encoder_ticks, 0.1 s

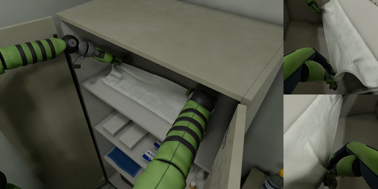R joints -2 24 8 76 -2 30 -88, 811 -226 1327, 69 -26 -67, 33 94 -3, 5, tips 15 32 147, 23 52 143, 6 53 143. L joints -6 16 -3 84 10 28 -99, 767 276 1340, 70 28 -66, -36 93 2, 0, tips 15 -36 146, 23 -50 143, 6 -50 143. Torso joints 535. Camera 209 -428 1924, 54 50 -68, 66 -75 -3
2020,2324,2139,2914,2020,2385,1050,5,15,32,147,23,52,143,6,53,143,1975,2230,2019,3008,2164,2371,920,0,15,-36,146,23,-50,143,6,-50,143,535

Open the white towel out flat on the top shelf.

2014,2281,2136,2962,2005,2370,1048,0,16,45,146,22,44,140,6,50,142,1956,2157,2014,3086,2131,2369,936,0,16,-51,144,21,-42,140,6,-47,142,535
